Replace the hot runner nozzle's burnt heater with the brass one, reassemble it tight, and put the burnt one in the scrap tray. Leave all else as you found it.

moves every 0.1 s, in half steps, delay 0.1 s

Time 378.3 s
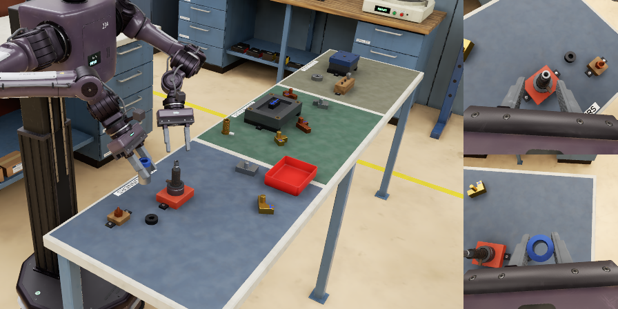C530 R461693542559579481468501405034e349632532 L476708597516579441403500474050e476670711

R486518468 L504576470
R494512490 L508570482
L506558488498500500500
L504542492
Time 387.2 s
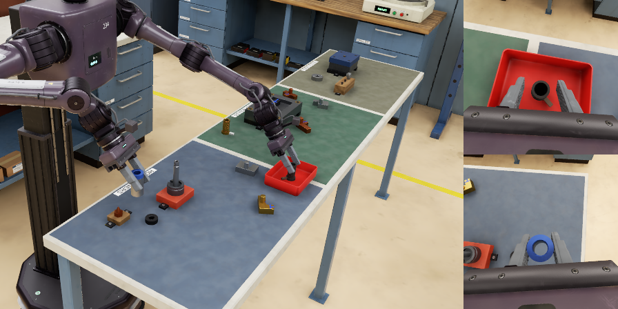C530 R459696538558579481468500405034e345634534 L574728635555580475458500409051e481662706

L445444559500480500500
L437468579500472500500
L433482587500466500500
L433490591500464500500
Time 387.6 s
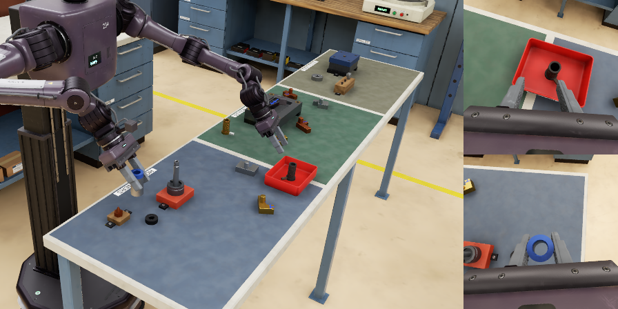C530 R459696538558579481468500405034e345634534 L562719650559579486477500403051e477665726

L433494591500464500500
L433498593500462502500
L433498593500462502500
L435498589500464500500e468526530
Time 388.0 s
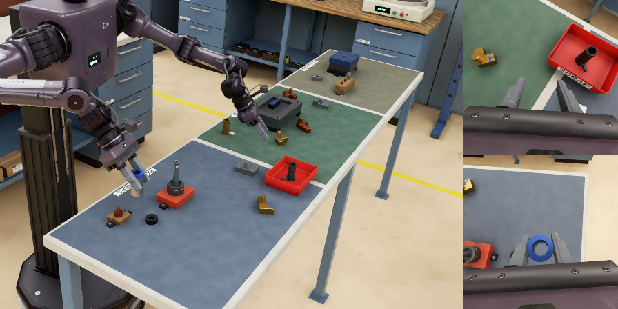C530 R459696538558579481468500405034e346634534 L547718670561579502504500400051e470669738

L439500581500466500500e472526520
L445498567500470500500e500484520
L459496547500480500500e530430522
L473500540500484502500e538410521
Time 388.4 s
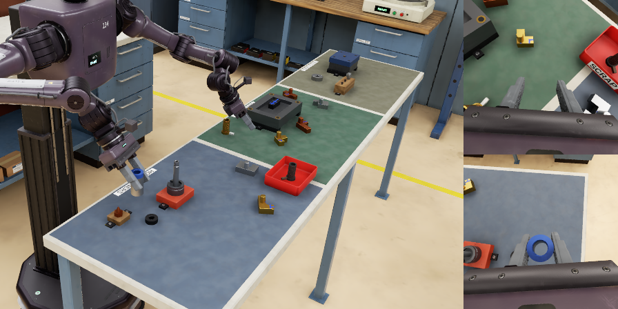C530 R459696538558579481468500405034e346634534 L536717684561578514523499403051e469665745

L477504538500486504500e528422512
L478500532500488502500e520436506
L478498530500488500500e516444502
L478498530500488500500e514448500
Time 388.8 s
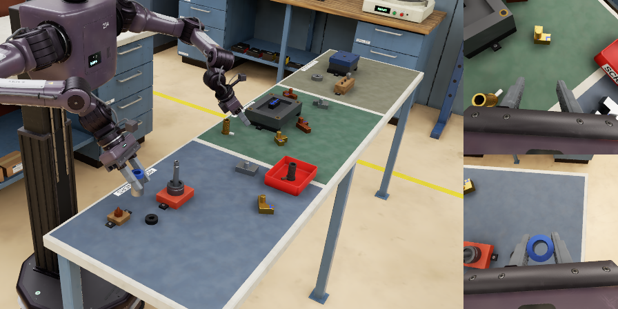C530 R459696538558579481468500405034e346634534 L532717691558579520533499406051e474649748

L471500536500486502500e512444500
L459500551500480502500e510430502
L449500565500474500500e508422502
L443506573500470500500e506436502
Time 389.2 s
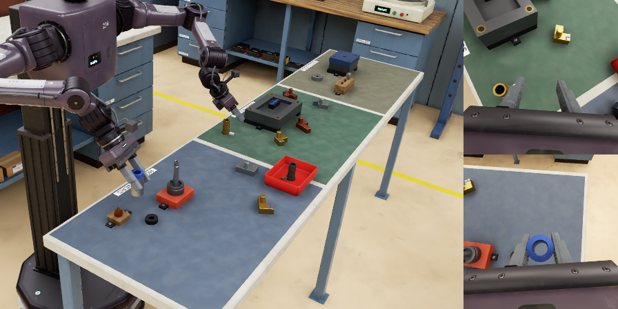C530 R459696538558579481468500405034e346634534 L524717701555579528546499411051e475635749

L443512573500470500500e500450500
L457520555502478502500e502470494
L475522534502488502500e506492492
L488516516500494500500
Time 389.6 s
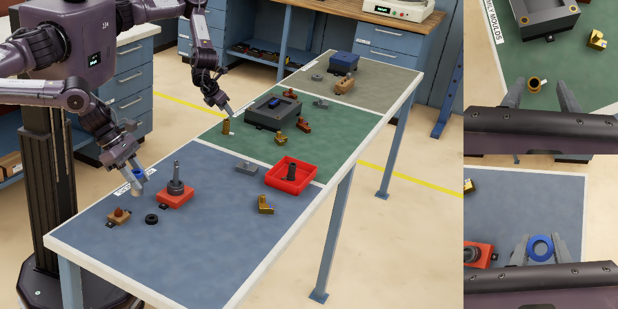C530 R459696538558579481468500405034e346634534 L515721713549579537560500420051e475628750

hold
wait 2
L498500500
L498502502
L502512506
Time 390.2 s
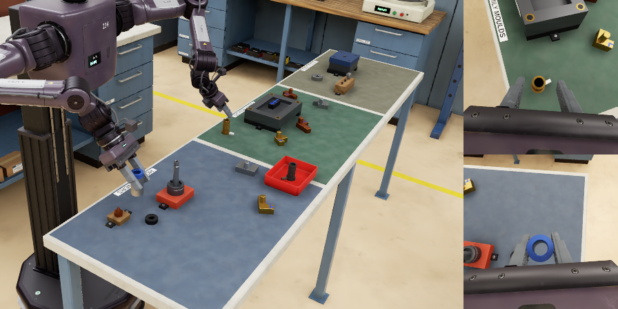C530 R459696538558579481468500405034e346634534 L514722714549579537561499421051e475628750

L504528512502502500500
L510544516
L516554516
L514552514
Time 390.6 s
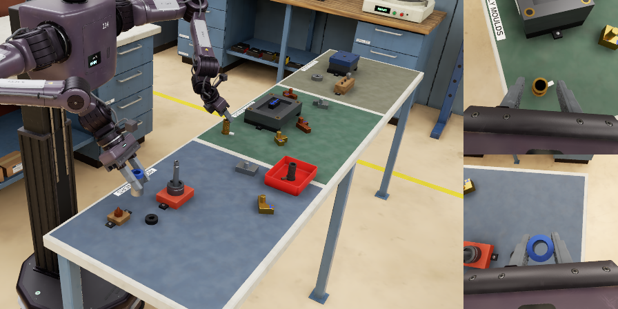C530 R459696538558579481468500405034e346634534 L517731716549579538561500420051e475632749

L510542510
L508530508
L506522506
L502512504
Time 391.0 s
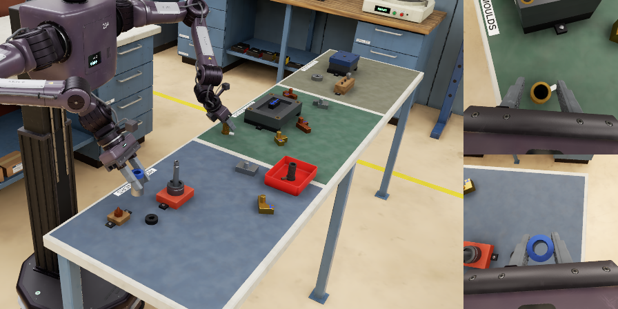C530 R459696538558579481468500405034e346634534 L519739718549579538561500420051e476635749

hold
L498498502
hold
hold
hold
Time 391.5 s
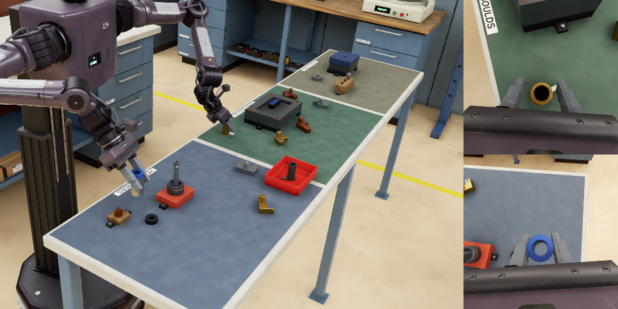C530 R459696538558579481468500405034e346634534 L519739718549579537560500420051e476635749

hold
L498500500
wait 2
L498498500500500500460
L498498500500500500460
L498500502500500500460
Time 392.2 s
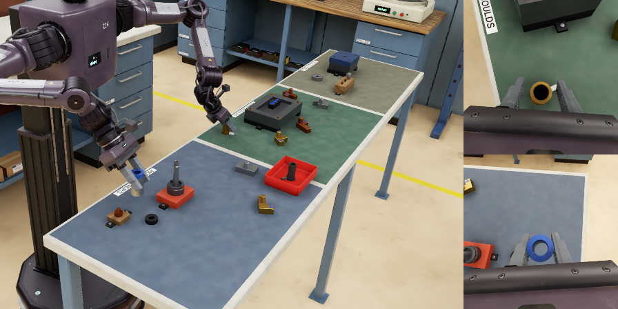C530 R459696538558579481468500405034e346634534 L519739718549579538560500420051e476635748

hold
L498498502500500500460
L500498502500500500468
L500496500
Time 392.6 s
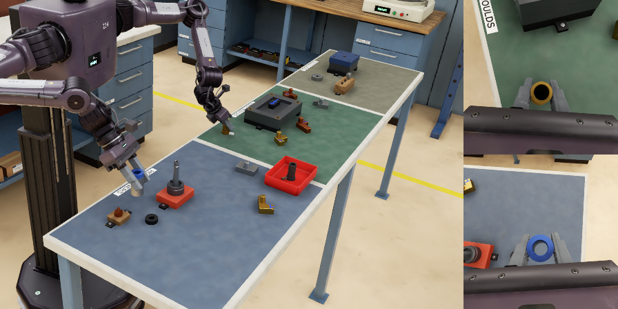C530 R459696538558579481468500405034e346634534 L519740718549579538560501420026e476635748

L498480500
L498458500
L498434502
L496420500500500502500
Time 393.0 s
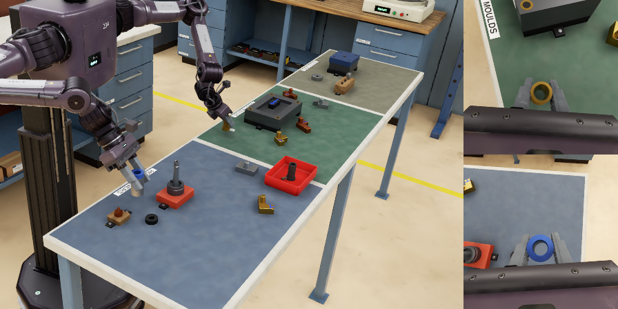C530 R459696538558579481468500405034e346634534 L519731718549579537560500420026e474632751

L490428478502516510500
L483444448504536518500
L475458426504552526500
L469470414506560530500
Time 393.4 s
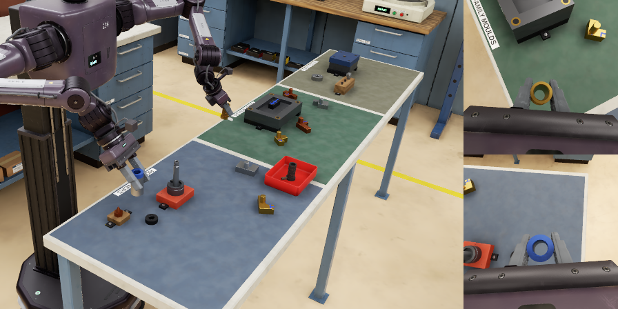C530 R459696538558579481468500405034e346634534 L516718708546584527539508408026e472627754

L467480409506564532500e516480474
L467484407504564532500e518476468
L465484407504564532500e523468456
L463484409506564532500e525466448
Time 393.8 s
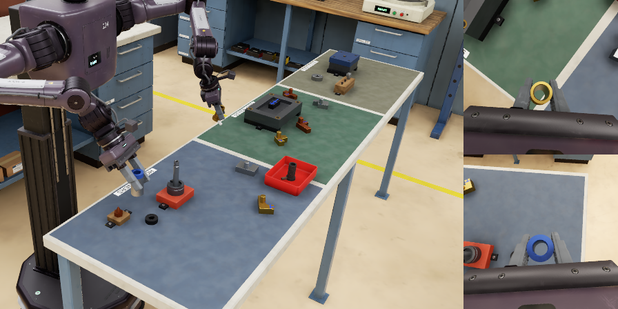C530 R459696538558579481468500405034e346634534 L509715687534593511488516402026e476622747

L465482411505566534500e525474444
L463484413503566534500e523482442
L463482413504564532500e523476428
L463482415504564532500e519464414
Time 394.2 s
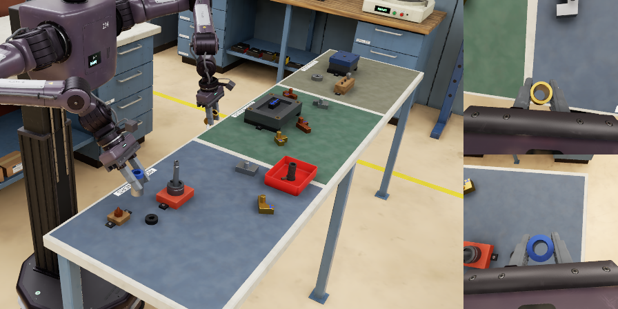C530 R459696538558579481468500405034e346634534 L501711668513599504440511421026e481616733

L465482415500564528500
L465482415494564522500
L465480413484564516500
L467480411474566510500
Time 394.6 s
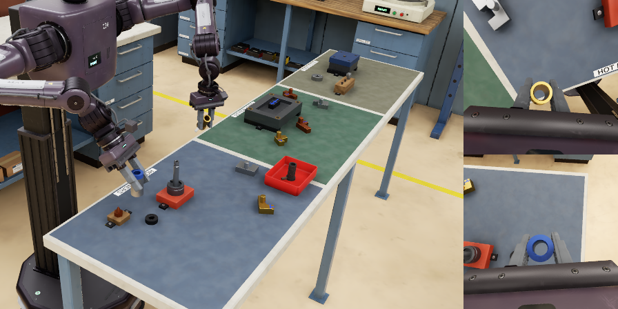C530 R459696538558579481468500405034e346634534 L493708648496600498409495459026e484612719

L467480411468566508500
L467480411466564507500
L467480411466564509500
L465480411466564507500
